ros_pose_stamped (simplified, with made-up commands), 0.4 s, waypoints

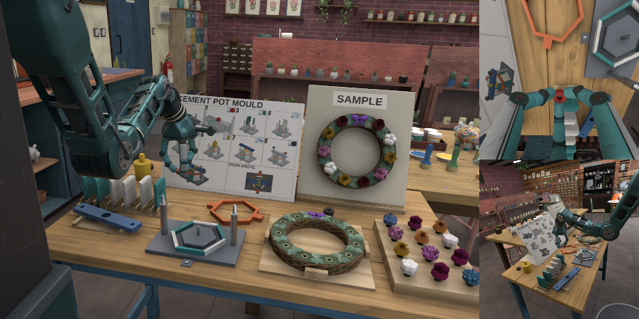R 528 -51 133, 1 0 -100, -84 54 0, 17, tips 0 -16 152, 15 9 152, -15 9 152. Base. Camera -337 -325 520, 92 11 -37, 14 -99 4
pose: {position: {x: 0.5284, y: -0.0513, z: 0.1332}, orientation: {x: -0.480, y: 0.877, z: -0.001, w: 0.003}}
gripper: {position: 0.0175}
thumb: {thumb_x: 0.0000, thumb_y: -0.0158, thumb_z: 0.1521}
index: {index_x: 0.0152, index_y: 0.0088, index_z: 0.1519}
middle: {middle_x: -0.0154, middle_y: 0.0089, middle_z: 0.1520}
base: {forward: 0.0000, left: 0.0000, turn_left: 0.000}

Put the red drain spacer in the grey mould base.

pose: {position: {x: 0.4231, y: -0.1127, z: 0.1275}, orientation: {x: -0.227, y: 0.974, z: -0.002, w: -0.001}}
gripper: {position: 0.0025}
thumb: {thumb_x: 0.0000, thumb_y: -0.0081, thumb_z: 0.1488}
index: {index_x: 0.0050, index_y: 0.0032, index_z: 0.1467}
middle: {middle_x: -0.0052, middle_y: 0.0024, middle_z: 0.1467}
